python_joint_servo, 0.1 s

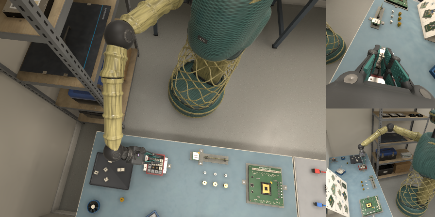R joints 107 -2 31 61 21 -66 64, 832 182 85, -40 65 -64, 85 52 0, 14. Torso joints 635. Base. Camera 874 268 1109, -26 -21 -94, -62 78 0
arm.servo_j([1.874, -0.035, 0.540, 1.063, 0.358, -1.154, 1.111])
arm.gripper.move(0.014)
torso.move(0.635)
base.move(0.000, 0.000, 0.000)

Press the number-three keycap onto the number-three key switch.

arm.servo_j([1.869, -0.037, 0.540, 1.061, 0.358, -1.150, 1.109])
arm.gripper.move(0.000)
